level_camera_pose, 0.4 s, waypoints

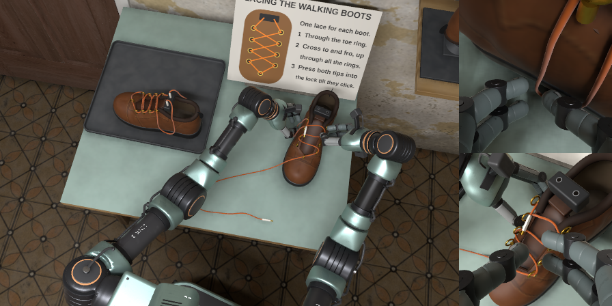R 286 1218 532, -49 74 46, 84 26 47, 11, tips 0 -14 145, 12 14 146, -12 13 147. L 213 1347 622, 57 82 10, -2 14 -99, 11, tips 0 14 145, 12 -14 147, -12 -14 147. Base. Camera 2144, 1 93 36, 100 -1 0
R571804383451574546584526547011t500500500i500500500m500500500 L553837406557582510498514401011t500500500i500500500m500500500 B500500500

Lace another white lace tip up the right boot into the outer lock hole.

Ri500500501 L554838405557582510498514401013t500501501
